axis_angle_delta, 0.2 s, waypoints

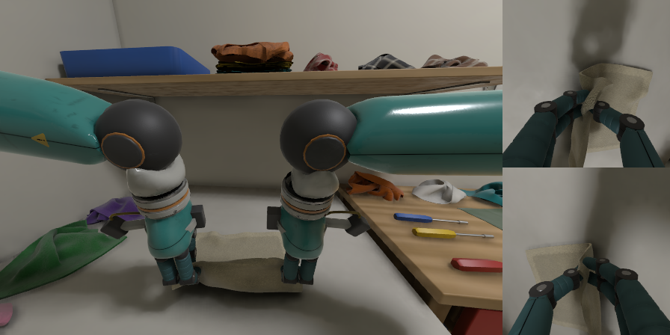R 431 -54 836, 25 -1 -97, -97 3 -25, 0, tips 0 -6 145, 12 3 147, -12 4 147. L 421 123 835, 23 0 -97, 96 17 23, 0, tips 0 7 145, 12 -3 146, -12 -6 147. Base. Head 3 17. Camera 201 5 1084, 95 5 -30, 5 -100 0

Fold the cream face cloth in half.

right position: 1.6 -0.1 0.7; rotation: -0.04 1.00 -0.07 1.5; thumb: 0.0 3.2 -2.3; index: 0.0 -2.8 -1.7; middle: 0.0 -2.6 -1.7
left position: 1.5 0.0 0.7; rotation: 0.26 0.95 -0.14 1.6; gripper: 0.0; thumb: 0.0 -3.3 -2.3; index: 0.0 2.6 -1.6; middle: 0.0 2.8 -1.6
base: 0.0 0.0 0.0
head: 0.1 0.1
